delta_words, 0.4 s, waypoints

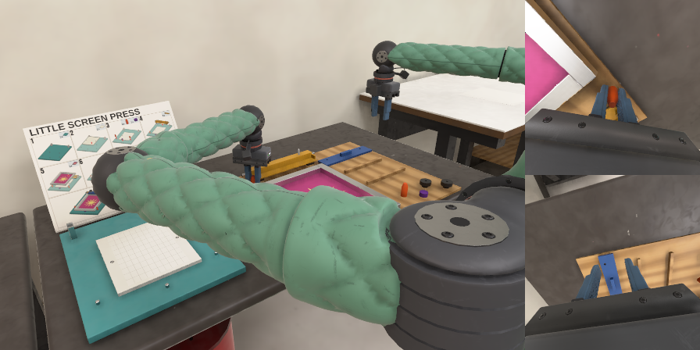R 400 433 1311, 0 100 0, 53 0 -85, 44. L -58 556 1062, -1 100 0, -94 -1 34, 17. Base. Camera 1322, -2 45 89, 100 5 0

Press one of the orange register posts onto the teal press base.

R right 0 L right 1 up 10 tipaway 0 close 17 B500500500
